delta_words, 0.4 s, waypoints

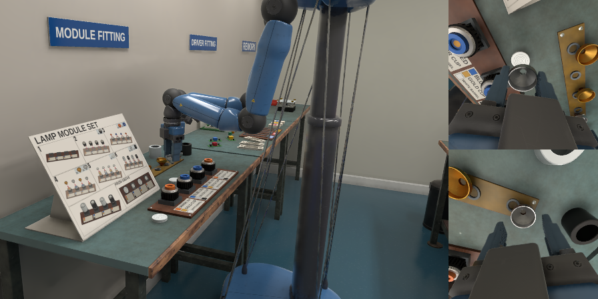R -195 443 1720, 0 100 0, -19 0 98, 62. L -185 407 1419, -1 100 0, -65 -1 76, 46. Base. Camera 1314, 1 25 97, 100 -4 0

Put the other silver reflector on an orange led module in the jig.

R right 0 tipaway 0 L right 47 up 8 near 81 cw 7 close 8 B500500500
